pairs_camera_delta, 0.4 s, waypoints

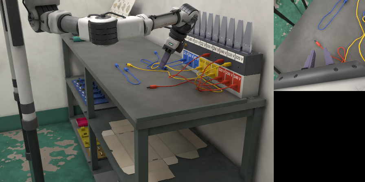R 108 -114 1337, -38 80 46, 33 -35 88, 28. Base. Camera 489, -1 -93 -36

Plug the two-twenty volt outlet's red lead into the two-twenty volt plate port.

position x=-8 y=+28 z=+22 rotation rx=-0.6 ry=-26.0 rz=-10.0 | base forward=+0 left=+0 turn_left=+0.0
